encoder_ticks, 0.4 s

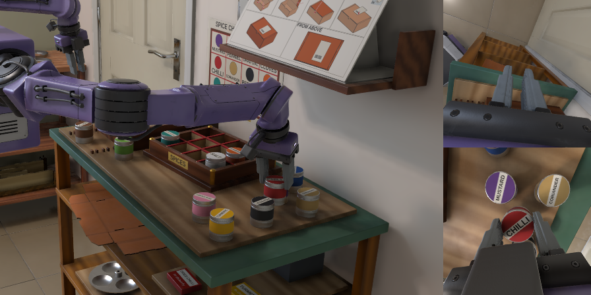R joints 123 81 51 86 -55 -80 1, 529 -515 936, 28 12 -95, 40 -92 0, 49. L joints 155 74 28 113 -56 -95 -26, 479 395 1004, 19 7 -98, 98 8 20, 18. Torso joints 728. Base. Camera -349 -1414 1466, 59 73 -35, 79 -61 5
3447,2973,2633,3029,1419,1136,2055,49,3816,2886,2369,3330,1410,972,1757,18,728,0,0,2048

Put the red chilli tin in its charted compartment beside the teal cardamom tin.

3461,2950,2719,3118,1404,1039,2302,39,3815,2886,2369,3329,1410,971,1756,18,728,0,0,2048
